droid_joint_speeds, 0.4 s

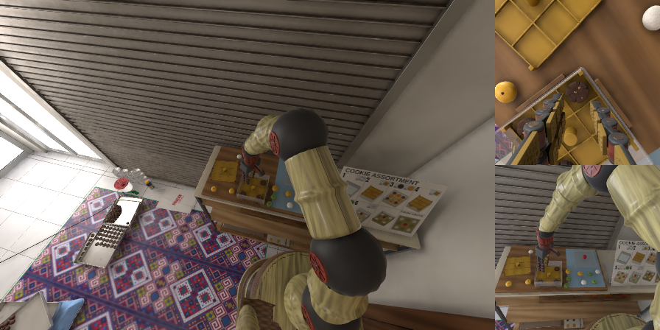R joints -27 24 35 89 2 29 -25, 538 260 78, 5 5 -100, 77 -64 0, 34. Torso joints 301. Base. Camera 37 184 945, 56 9 -83, 15 -99 -1

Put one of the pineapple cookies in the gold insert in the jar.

[-0.13, -0.13, -0.08, 0.04, -0.03, 0.22, -0.20, 0.70, 0.000, 0.000, 0.000, 0.000]
